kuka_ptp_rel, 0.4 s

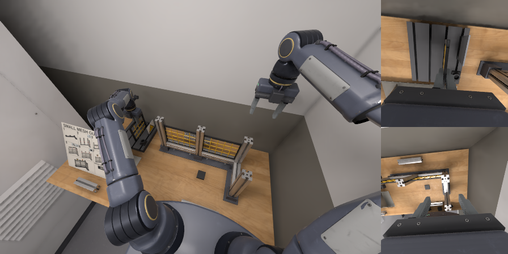R joints -9 29 26 64 -30 99 31, 491 -119 491, 0 0 -100, 0 -100 0, 70. L joints 36 57 1 42 -18 69 -30, 546 570 161, 0 0 -100, 1 -100 0, 6. Torso joints 578. Base. Camera 48 26 840, 63 20 -75, 31 -95 0

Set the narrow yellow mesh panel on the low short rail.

R: PTP_REL {A1 0.13, A2 -0.05, A3 -0.38, A4 -0.20, A5 0.09, A6 0.05, A7 0.95}
L: PTP_REL {A1 -0.23, A2 -0.64, A3 -0.03, A4 -0.33, A5 0.05, A6 1.23, A7 -0.10}
L: GRIP(0.4)
